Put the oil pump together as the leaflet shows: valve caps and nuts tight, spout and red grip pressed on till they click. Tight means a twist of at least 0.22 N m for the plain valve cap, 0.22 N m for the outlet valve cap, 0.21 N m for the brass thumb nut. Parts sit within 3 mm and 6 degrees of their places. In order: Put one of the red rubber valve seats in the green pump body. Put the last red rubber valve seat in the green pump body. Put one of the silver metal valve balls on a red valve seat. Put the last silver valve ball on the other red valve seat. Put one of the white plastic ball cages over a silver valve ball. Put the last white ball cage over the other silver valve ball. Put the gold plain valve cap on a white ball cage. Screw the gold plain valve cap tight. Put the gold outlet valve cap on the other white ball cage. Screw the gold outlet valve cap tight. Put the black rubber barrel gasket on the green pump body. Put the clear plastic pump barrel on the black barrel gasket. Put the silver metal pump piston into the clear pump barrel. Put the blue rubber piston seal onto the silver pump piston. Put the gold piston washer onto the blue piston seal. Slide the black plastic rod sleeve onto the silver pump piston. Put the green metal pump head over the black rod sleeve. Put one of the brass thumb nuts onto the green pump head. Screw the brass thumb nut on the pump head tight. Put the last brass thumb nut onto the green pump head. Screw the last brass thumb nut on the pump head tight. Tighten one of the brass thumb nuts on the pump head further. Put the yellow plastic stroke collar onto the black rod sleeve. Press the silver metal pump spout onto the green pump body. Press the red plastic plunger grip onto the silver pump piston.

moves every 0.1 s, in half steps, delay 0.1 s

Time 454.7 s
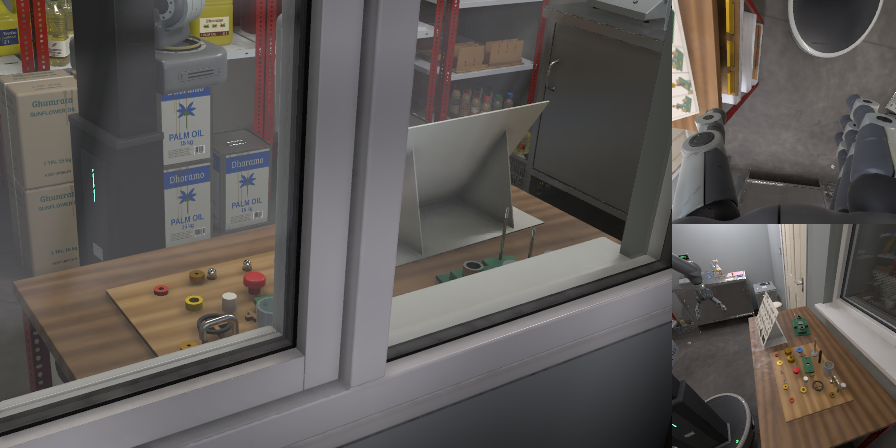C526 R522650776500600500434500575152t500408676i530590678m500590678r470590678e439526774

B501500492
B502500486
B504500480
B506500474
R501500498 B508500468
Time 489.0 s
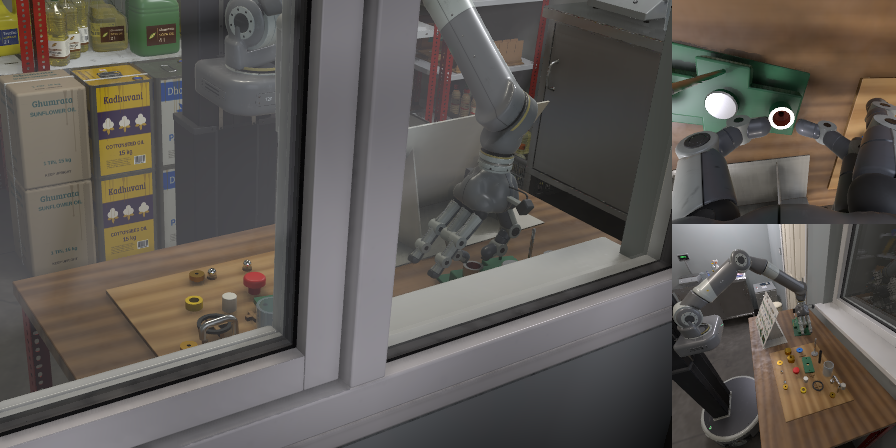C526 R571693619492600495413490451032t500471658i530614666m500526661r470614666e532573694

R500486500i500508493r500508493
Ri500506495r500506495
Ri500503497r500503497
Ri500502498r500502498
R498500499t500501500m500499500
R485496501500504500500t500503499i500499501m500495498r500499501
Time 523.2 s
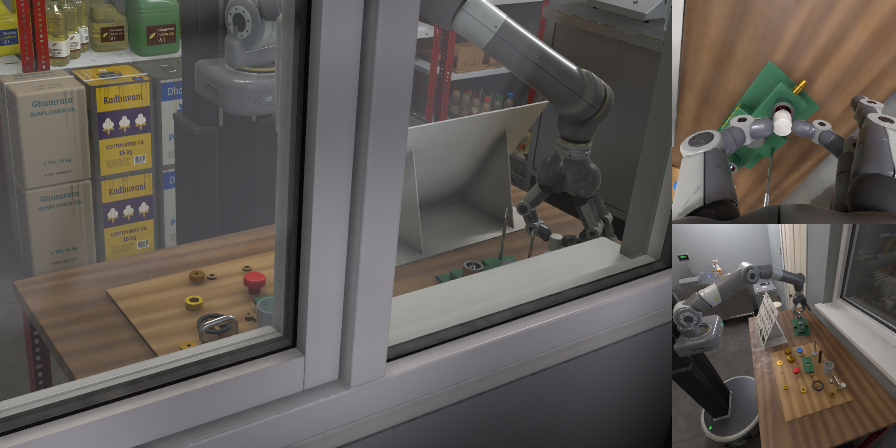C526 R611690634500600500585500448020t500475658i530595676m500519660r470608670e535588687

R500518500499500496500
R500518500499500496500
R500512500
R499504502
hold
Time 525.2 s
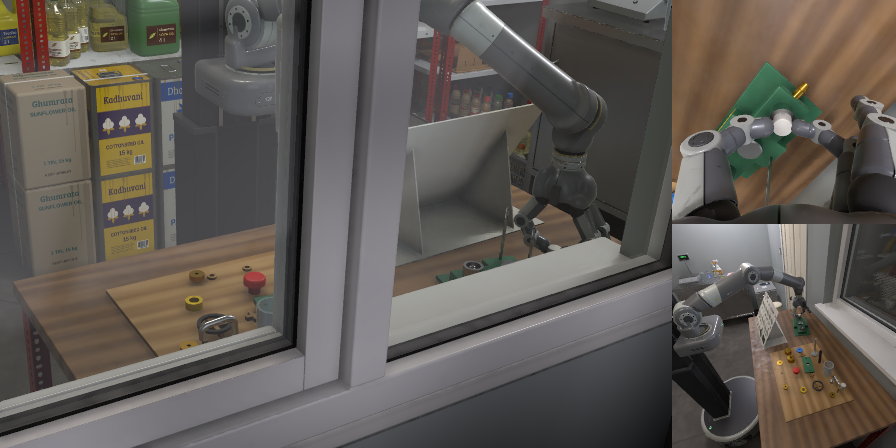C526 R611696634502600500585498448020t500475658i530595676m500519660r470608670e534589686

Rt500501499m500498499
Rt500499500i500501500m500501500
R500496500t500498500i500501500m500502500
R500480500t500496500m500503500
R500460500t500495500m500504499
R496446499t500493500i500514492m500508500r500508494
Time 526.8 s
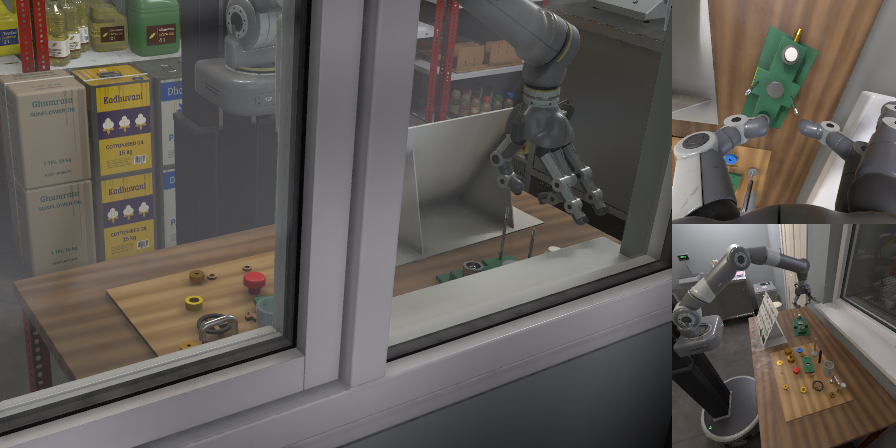C526 R590663621505600501563497423036t500469657i530624658m500528660r470624657e520566687

R417498452501538496500
R417500452503536497500i500499501e456484481
R421500453503536497500
R428500457501534496500
R437498462499530497500
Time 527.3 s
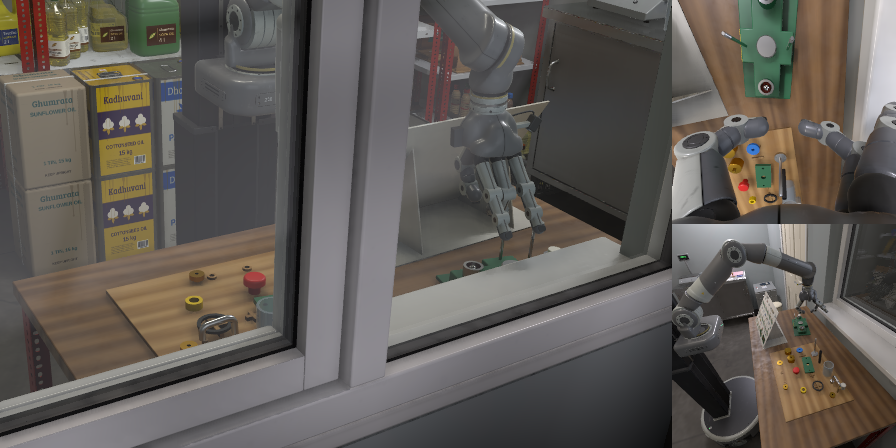C526 R566663606509600500529497404036t500469657i530624657m500528660r470624657e506560682

R444498467501524498500
R449502471501522498500
R452504472501520498500
R454502474501522498500
R444504467499526497500
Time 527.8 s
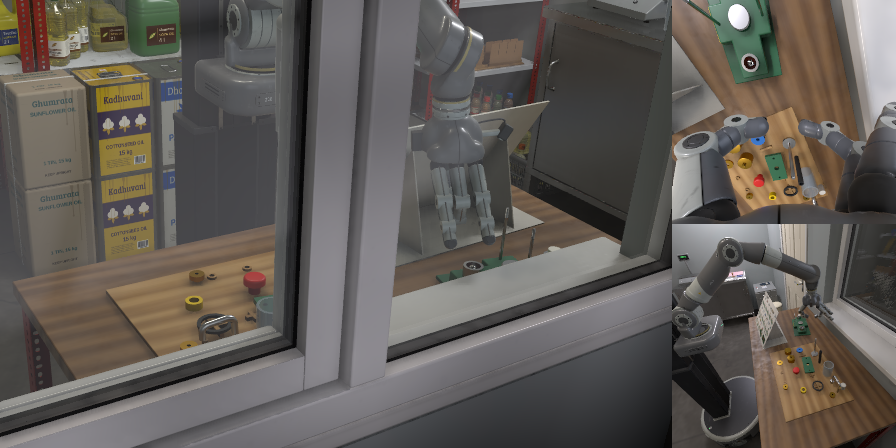C526 R553664598511599498509497400036t500469657i530625657m500528660r470624657e501558680

R433504461499530497500
R429504460499532497500
R430504458499532497500
R433506459499530497500
R433508461499530497500
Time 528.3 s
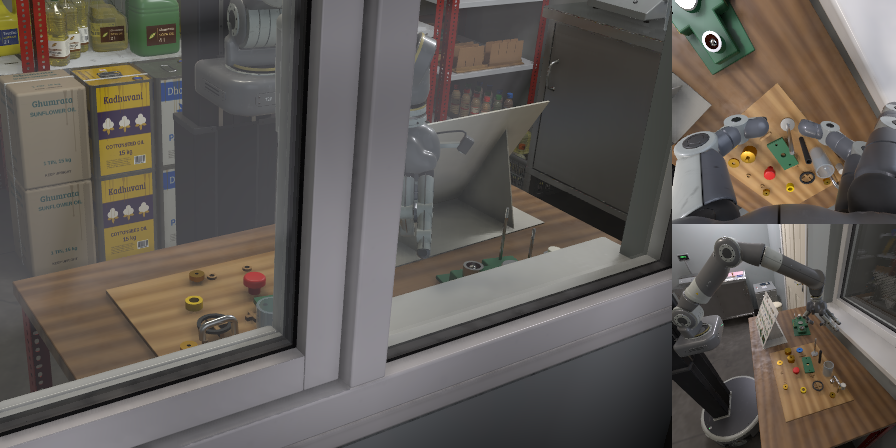C526 R535665587512599494480497402036t500469657i530625657m500528660r470624657e495558677

R434510464499528497500
R437512462497528497500
R438512463497528497500
R440512466499528497500
R445510469498526499500
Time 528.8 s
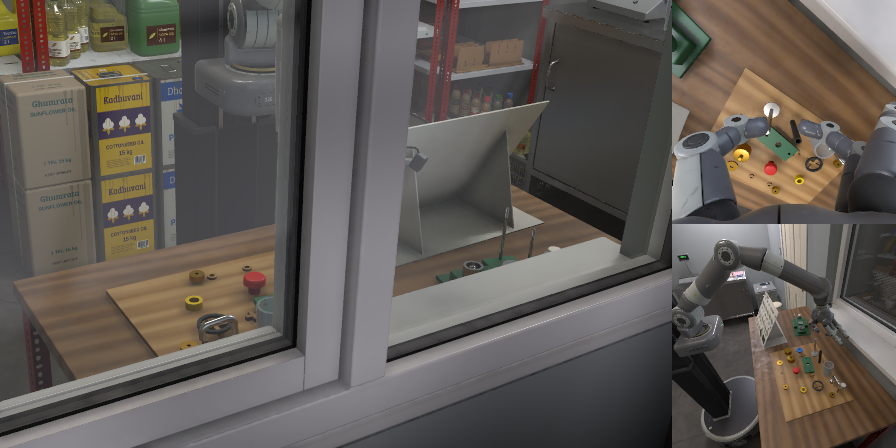C526 R516668576512599489451497413036t500469657i530625657m500528660r470624657e489561672

R452510472498522499500
R456510473498520499500
R454512474498520499500
R449514471497524497500
R444518467497526497500
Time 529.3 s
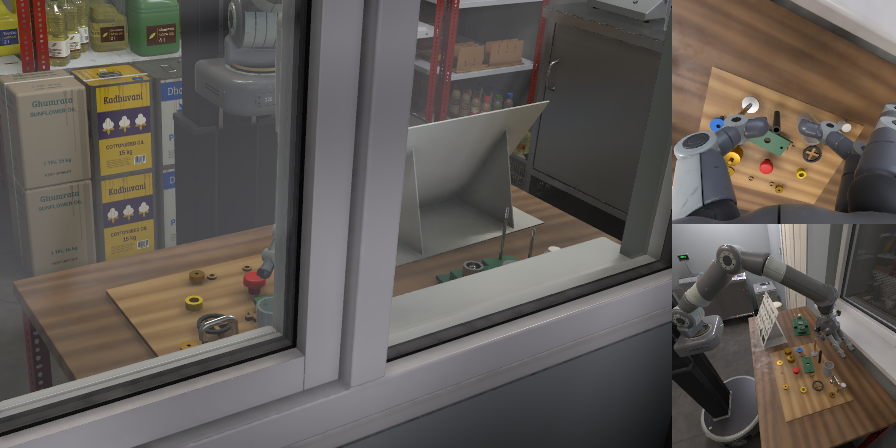C526 R504671569511598486436496423036t500469657i530625657m500528660r470624657e486564669

R440520466496528499500
R438522465496528499500
R433522459496532499500
R421524453496536501500
R418528450496538499500
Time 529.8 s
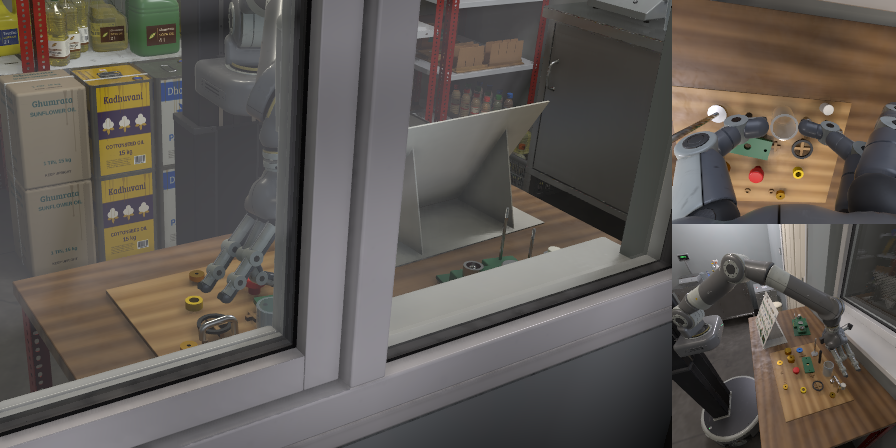C526 R484678556507598480414495448036t500469657i530625657m500528660r470624657e481573662

R417532452494538498500
R424538456494534500500
R438546463496528501500
R459552476498518499500
R481554487498510499500
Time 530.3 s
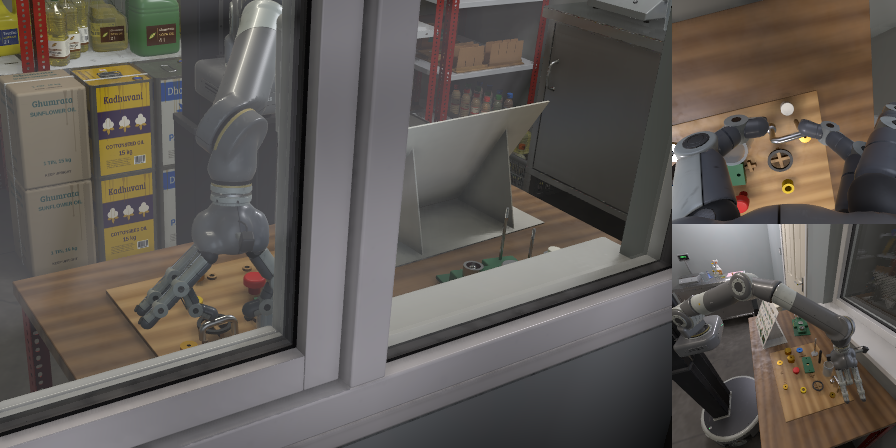C526 R466689545502597477403496475036t500469657i530625657m500528660r470624657e474589654

R493544496
R500532500
R500516500
R500504500
hold
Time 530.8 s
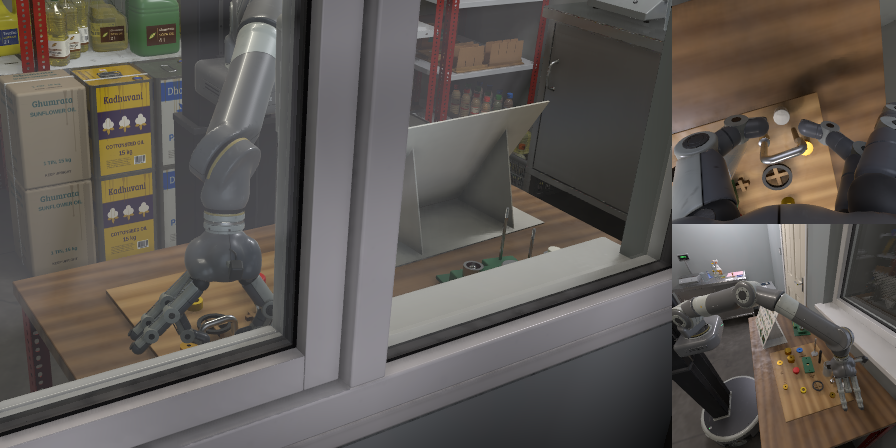C526 R465696545501597476403495477036t500469657i530625657m500528660r470624657e474593653

hold
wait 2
R500512500
R500526500
R500532500
R502530501
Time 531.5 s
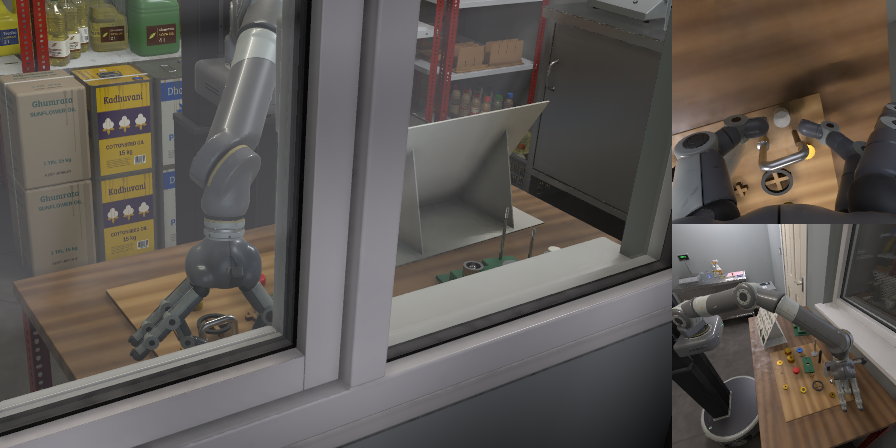C526 R465701545501597476403495477036t500469657i530625657m500528660r470624657e474596652

R502524501
R500520500
hold
R500502500
hold
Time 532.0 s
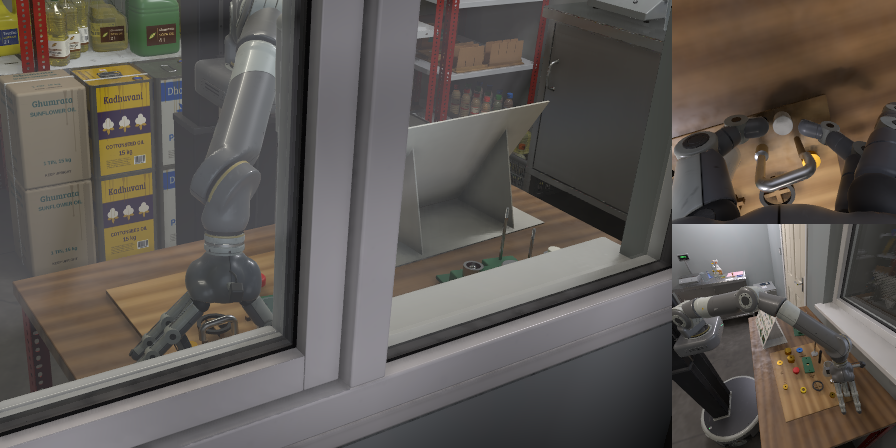C526 R465705544501597476403495477036t500469657i530625657m500528660r470624657e474599651

hold
Rt500504500m500496500
Rt500505500m500495500
Rm500495500
Rt500504500m500495500
Rm500495500
Rt500503500m500495500
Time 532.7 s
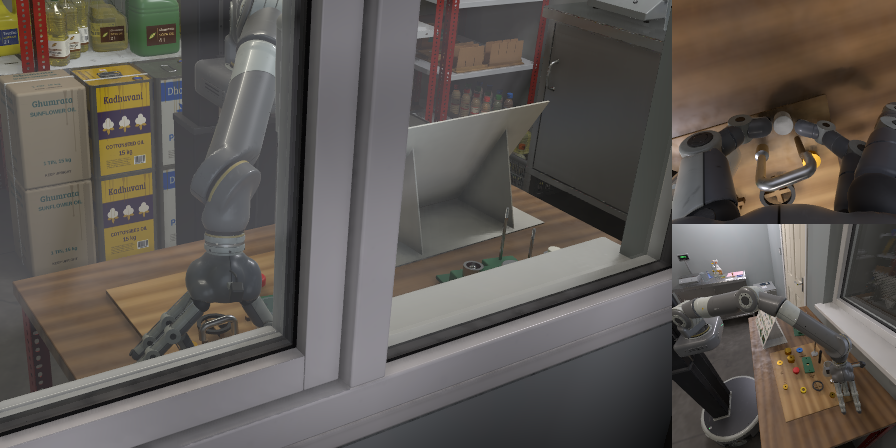C526 R465705544501597476403495477025t500474658i530625657m500522660r470624657e474599651

Rt500503500m500495500
Rt500500499m500498499
Rt500501498i500498502m500496497r500498502
Rt500503498i500493506m500493496r500493506
R500498500i500490508r500492507
R500484500t500505499i500491507m500493498r500492507
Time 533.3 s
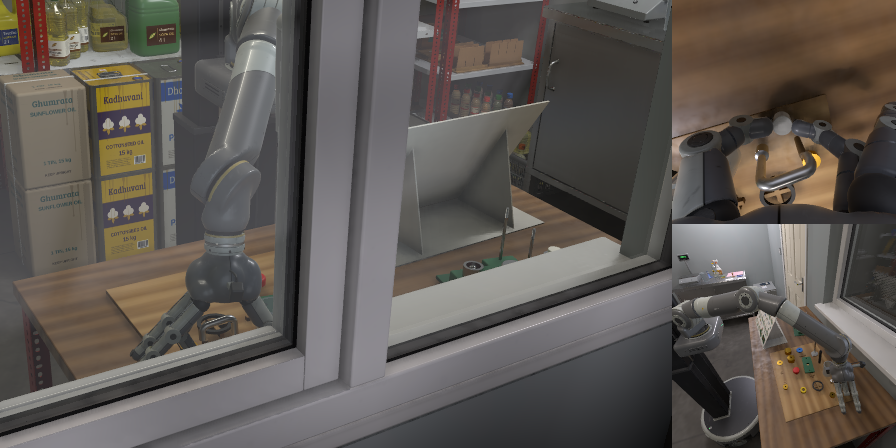C526 R465705544501597476403495477021t500475657i530621661m500519659r470621661e474599651

R500468500i500492506r500492506
R500450500i500492505r500492506
R503436503t500505498i500492505m500492496r500493505
R515424511i500492505m500492496r500494504
R529424522i500492505r500498501
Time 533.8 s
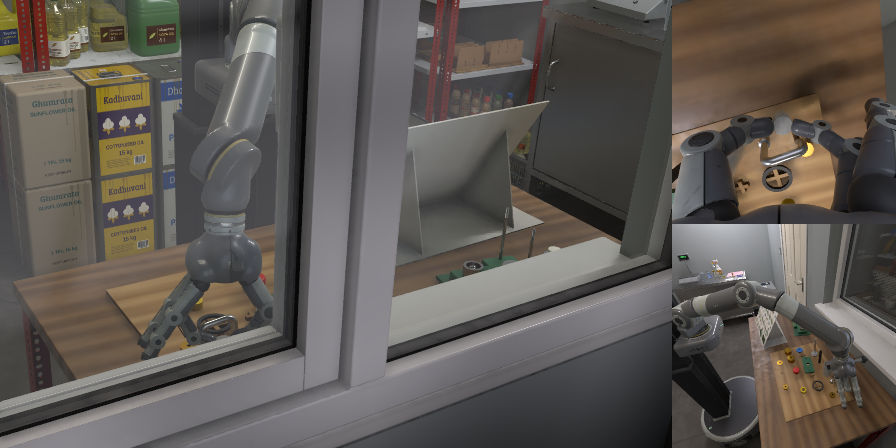C526 R466693545501597476403495477020t500476657i530608670m500519660r470609669e475588654

R550436535i500492504r500499501
R567454545r500498501
R577466553
R579470555i500495502
R577470555502502501500r500497501
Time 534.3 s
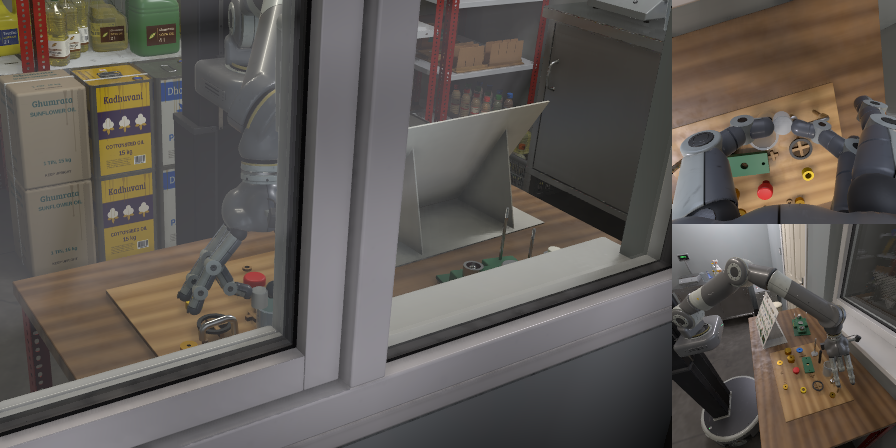C526 R480679555501597475403495477020t500476657i530599674m500519660r470606672e484573663

R576470552
R576472552r500496502
R577472553r500495503
R576472552e530464543
R570474548
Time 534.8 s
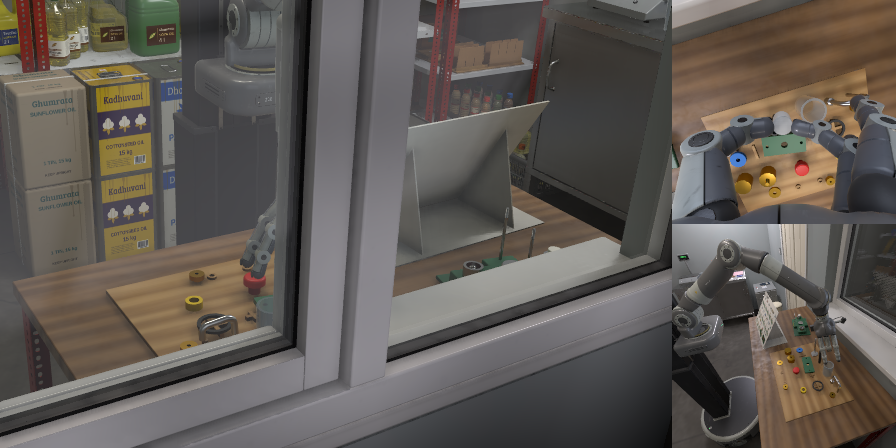C526 R503670571501597475403495478020t500476657i530595676m500519660r470600674e498558678

R558478540
R550482533
R546490532
R544498531
R546502532
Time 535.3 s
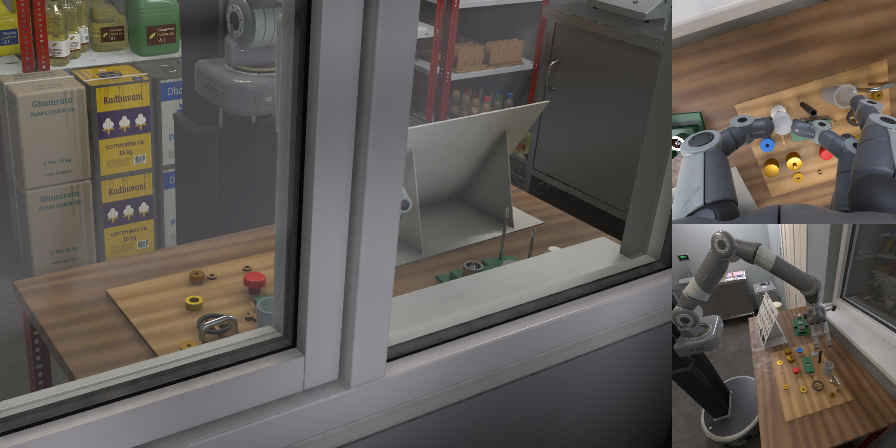C526 R517666581501597476403495478020t500476657i530595676m500519660r470598676e503554685

R550506533500502500500
R562510541
R574514551
R579516555
R579518553
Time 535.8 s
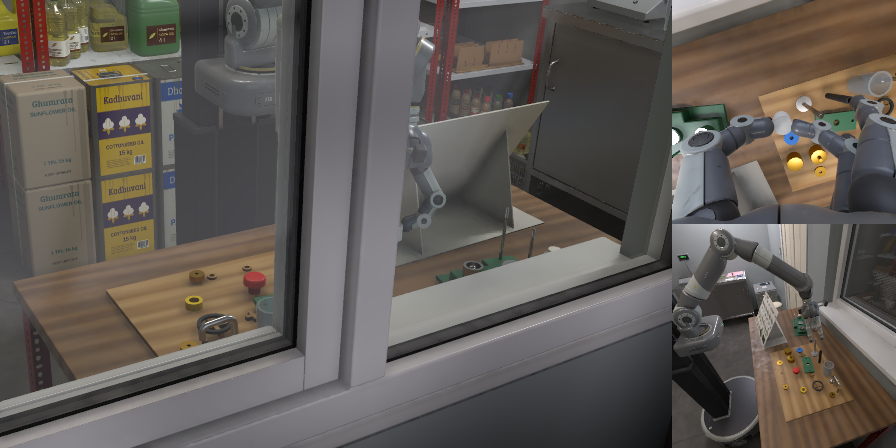C526 R532668592501597476402495478020t500476657i530595676m500519660r470598676e510553693

R577524553
R576528552
R574536551
R574542551
R572540549
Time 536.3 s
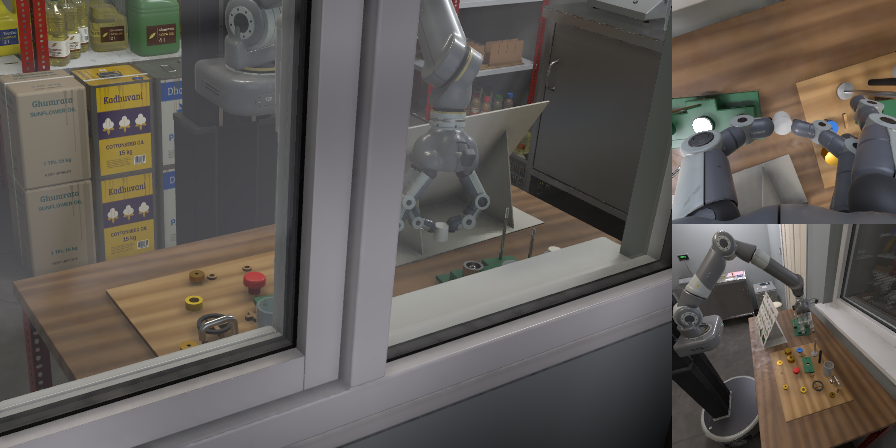C526 R555676609500597476402495479020t500476657i530595676m500519660r470598676e524556702

R567538545
R553538536501502498500
R537538527
R521534513
R508528507
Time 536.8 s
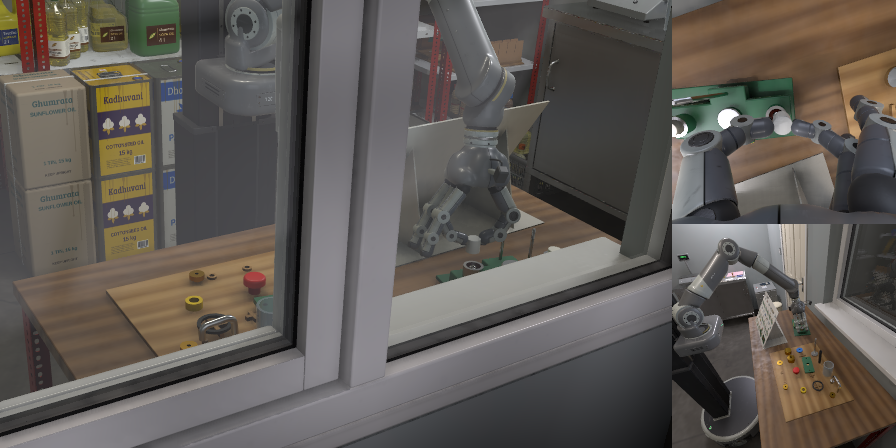C526 R570687619500597476402495479020t500476657i530595676m500519660r470598676e532563706

R501514503
R498504499
hold
hold
R498508499
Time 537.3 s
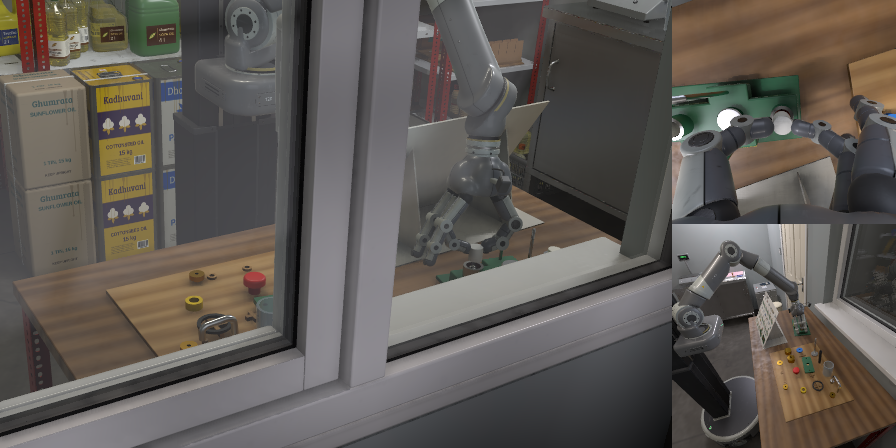C526 R571690619501597476402496479020t500476657i530595676m500519660r470598676e532564706

R498518499501500503500
R498518499
R500512500
hold
R501500498
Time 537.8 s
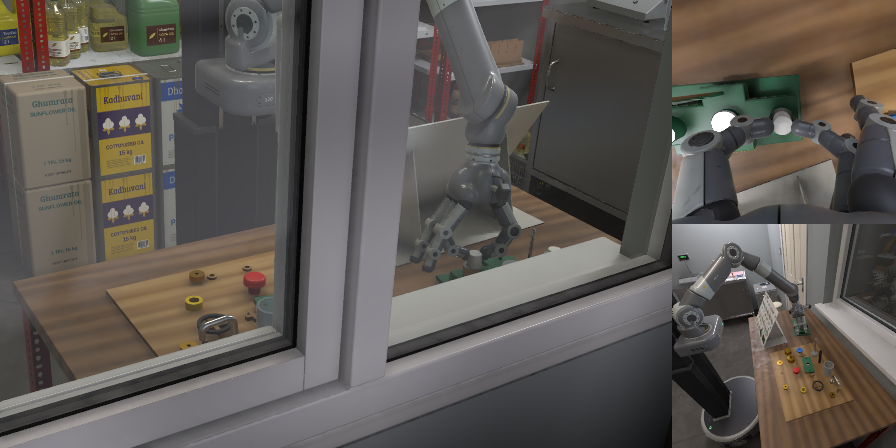C526 R570693619500597477402495479020t500476657i530595676m500519660r470598676e534566705

R498502499
hold
R499500502
R501502503
R502502501
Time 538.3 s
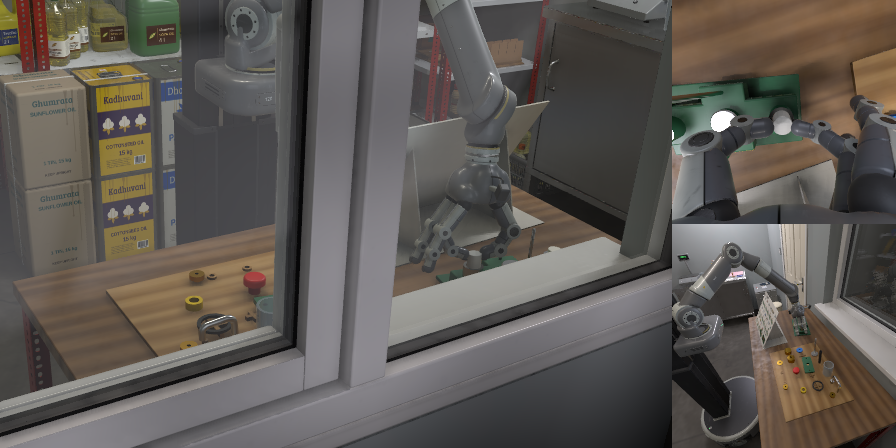C526 R570693619500597476402495479020t500476657i530595676m500519660r470598676e534566705

hold
R501504498
R501508498
R500510500
R498512499
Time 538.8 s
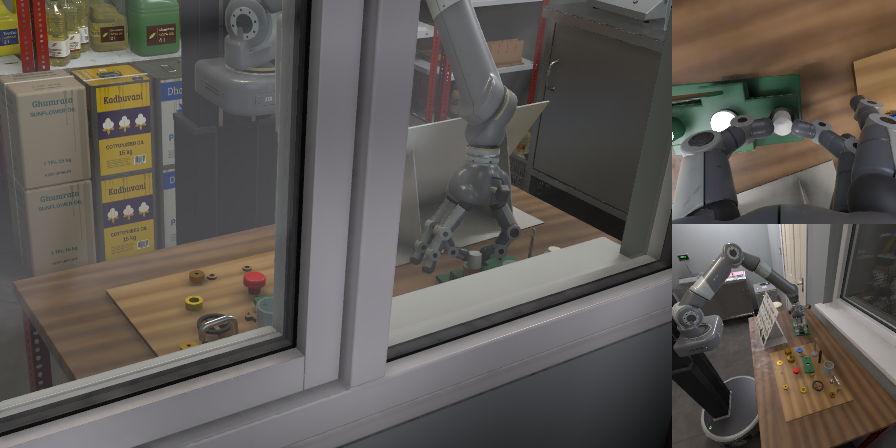C526 R570694619500597476402495479020t500476657i530595676m500519659r470598676e534566704

hold
hold
hold
R499502496
R499496496
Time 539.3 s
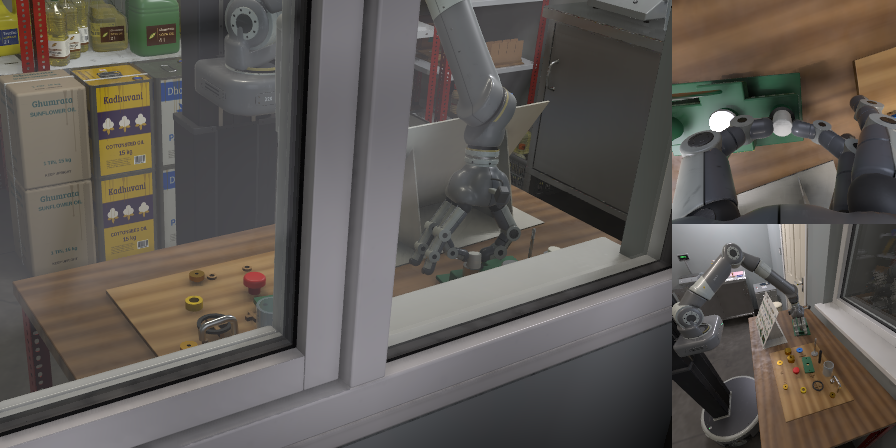C526 R570695620500597476402495479019t500476657i530595676m500518658r470598676e534566705

R499492497
R501490498
R500488500
R500488500
hold
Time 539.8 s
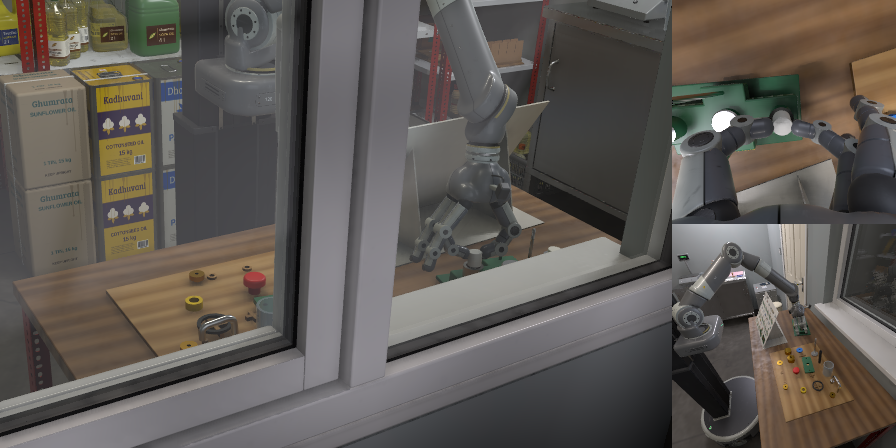C526 R570692619500597476402495479020t500476657i530595676m500519659r470598676e533565705

hold
hold
R500500500508500502500
R501502498513500504500
R501502496513500504500
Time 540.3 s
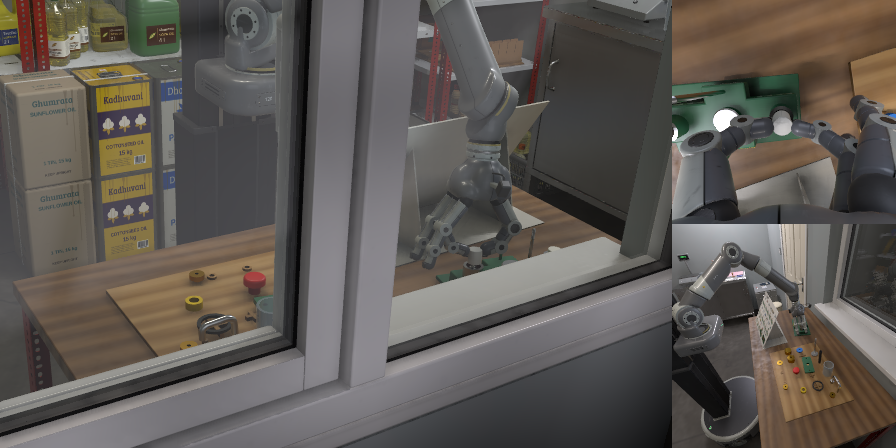C526 R570692619498598480402494479020t500476657i530595676m500519659r470598676e533567703

R500504500513500506500
R502506501
R502510501504500501500
R499506497
hold
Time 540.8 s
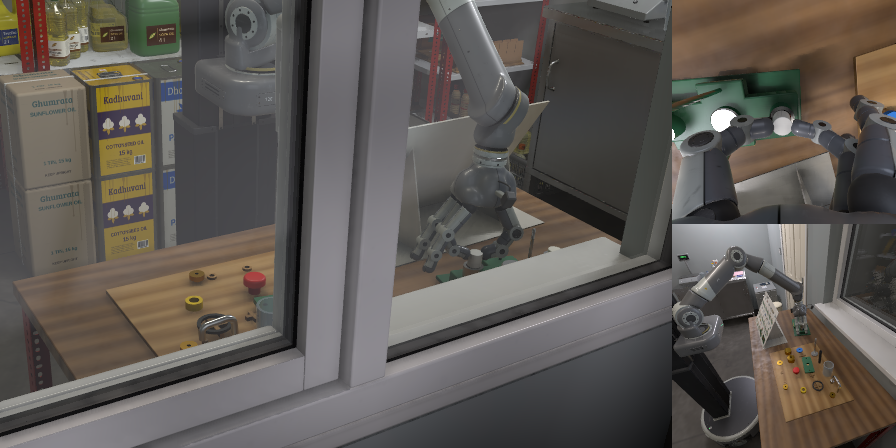C526 R570694619495599487403492479020t500476657i530595676m500519659r470598676e534570700

R498500499
R497500501
R499500504
R501500504
R504500501
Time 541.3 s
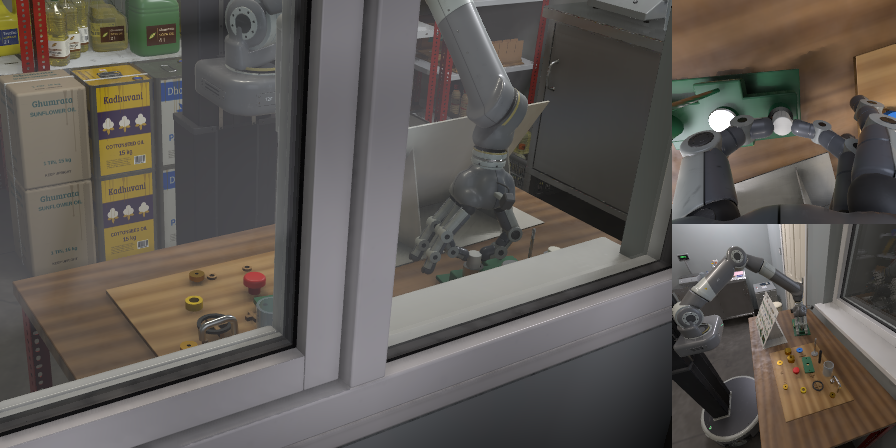C526 R570694619495599487403492479020t500476657i530595676m500519659r470598676e534570700

R505502497
R501504496
R498506499
R497508501
R497508501
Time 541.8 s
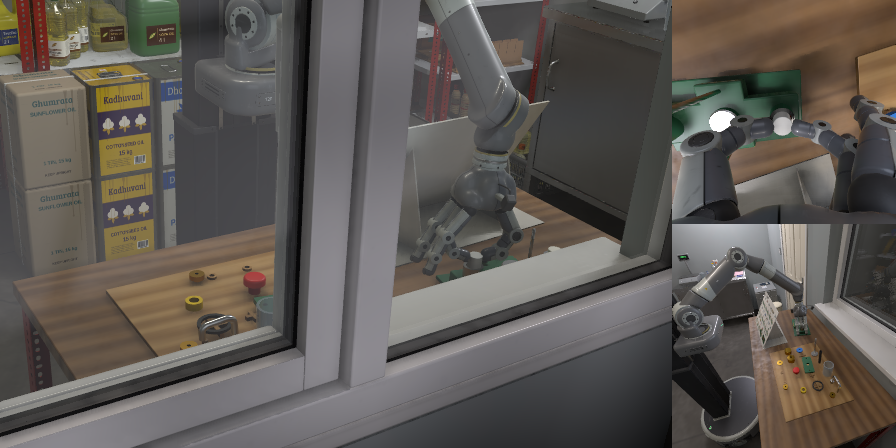C526 R571694619495599487403492479020t500476657i530595676m500519659r470598676e534571699

R498506499
hold
hold
hold
Rt500502499m500496499
Rt500499500m500499500
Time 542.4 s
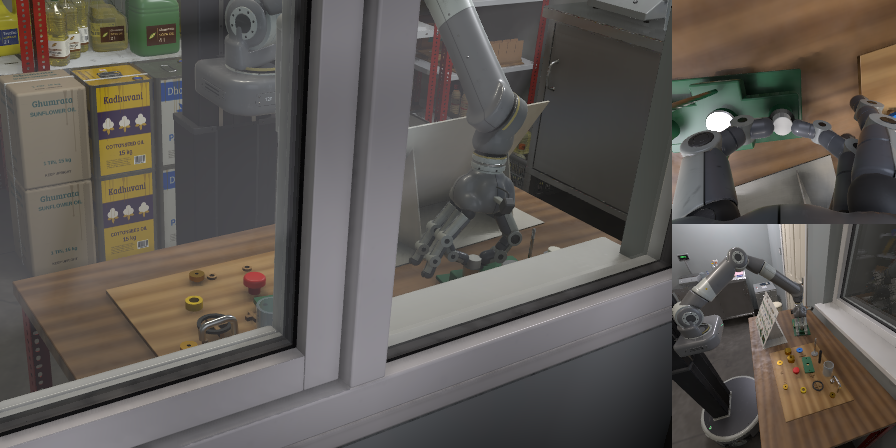C526 R570696619495599487403492479020t500476657i530595676m500519659r470598676e534571699

Rt500498500m500501500
R500498500t500497500m500503499
R500490500t500496500m500504499
R500480500t500495500i500509496m500507500r500508496
R500476500t500497500i500517491r500515491
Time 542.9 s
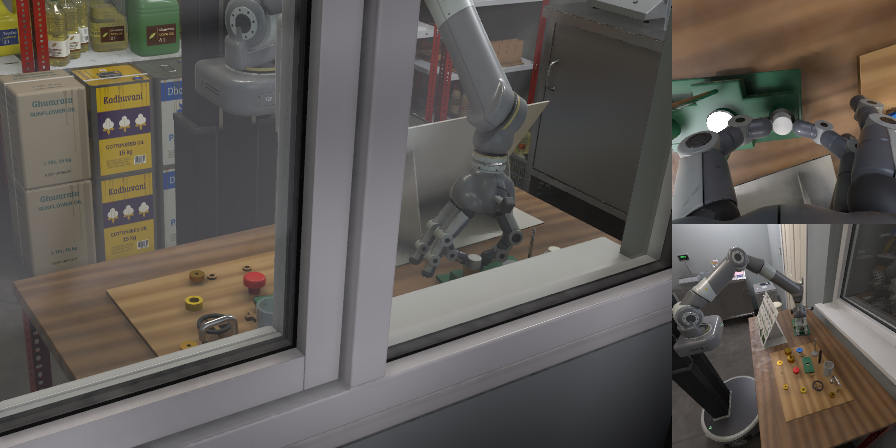C526 R570694619495599487403492479027t500472657i530595676m500522659r470598676e534570700

R500480500i500517491r500514491
R500488500i500516489r500511492
Rt500500501i500514489r500511491
Ri500511491r500512491
Ri500508494
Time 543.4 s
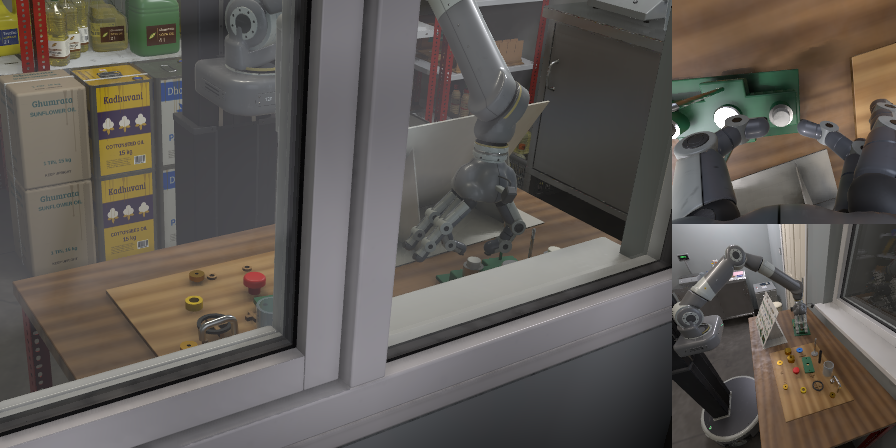C526 R570691619495599487403492479034t500470657i530619662m500527660r470617663e533569700

hold
Rt500493508i500497503m500508507r500497503
Rt500476518i500485512m500527518r500485511
Rt500456520i500478515m500549519r500474517
Rt500447511i500472516m500553510r500476515
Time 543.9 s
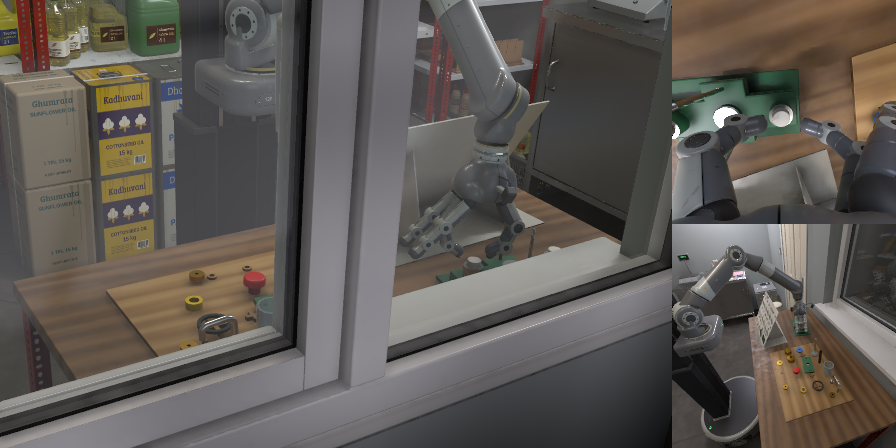C526 R570691619495599487403492479064t500457670i530616664m500544673r470615665e533569700

Rt500463503i500478511r500480510
Rt500479498i500487506
Rt500490497m500506498
Rt500494498
R500496500t500501498i500495500m500497499r500495500
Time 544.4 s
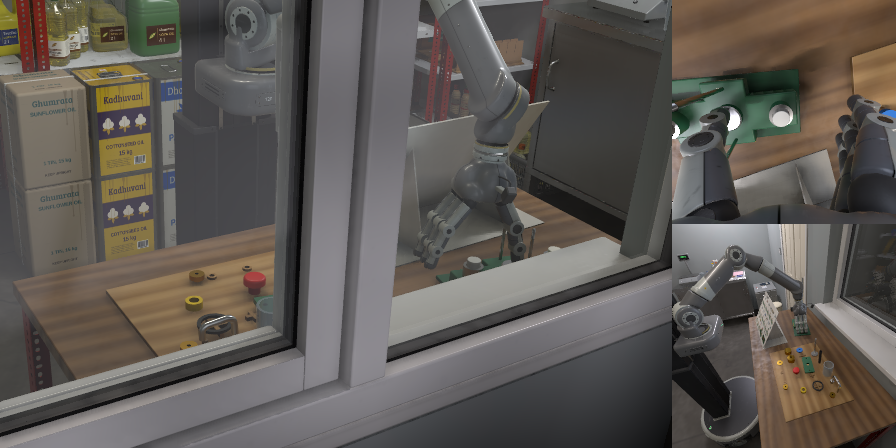C526 R570691619495599487403492479152t500410677i530591678m500590678r470591678e533569700

R499480497500498500500t500510499i500488500m500487500r500487500
R493466496500494500500t500511500i500488500r500488500
R481464487500482500500t500510500i500489500m500488500r500488500
R471472478503472499500t500508500i500489500m500488500r500488500
R468482475503466499500t500507500i500489500m500488500r500488500
